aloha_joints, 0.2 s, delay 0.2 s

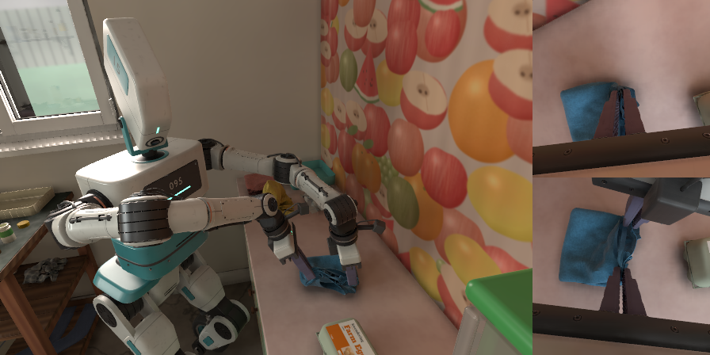R joints 109 5 -114 93 -94 51 64, 507 90 79, 37 25 -90, 48 -87 -5, 6. L joints 85 9 -82 53 69 -98 -111, 611 140 60, 8 23 -97, 47 -87 -16, 10. Torso joints 218. Base. Camera 777 -532 701, -48 77 -43, 86 50 -8
[1.489, 0.162, -1.434, 0.921, 1.210, -1.715, -1.930, 0.07, 1.910, 0.079, -1.995, 1.620, -1.647, 0.892, 1.125, 0.04, 0.218, 0.000, 0.000, 0.000]

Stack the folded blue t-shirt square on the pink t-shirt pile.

[1.584, 0.119, -1.655, 0.866, 1.395, -1.633, -1.915, 0.15, 1.910, 0.078, -1.995, 1.619, -1.647, 0.892, 1.124, 0.04, 0.218, 0.000, 0.000, 0.000]
